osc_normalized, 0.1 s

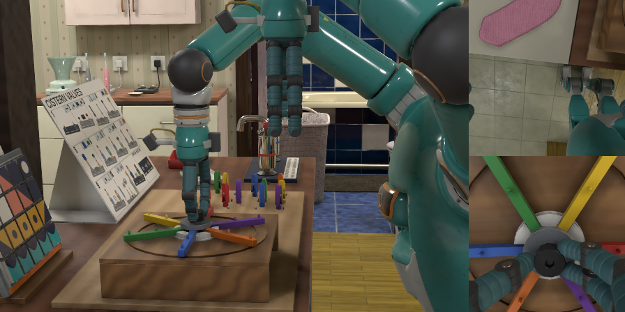R 492 18 120, -1 -1 -100, -7 -100 1, 21, tips 0 -19 145, 12 18 146, -12 20 146. L 345 296 324, 0 0 -100, 0 -100 0, 126, tips 0 75 145, 12 -74 147, -12 -74 147. Base. Camera 353 1223 466, 6 -98 -20, -100 -6 -2

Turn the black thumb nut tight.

[0.000, -0.001, 0.002, 0.000, 0.000, 0.069, 0.58, 0.000, -0.009, 0.000, 0.000, 0.011, 0.000, 0.000, 0.011, 0.001, 0.000, 0.000, 0.000, 0.000, 0.000, 0.000, -1.00, 0.000, 0.000, 0.000, 0.000, 0.000, 0.000, 0.000, 0.000, 0.000, 0.000, 0.000, 0.000]
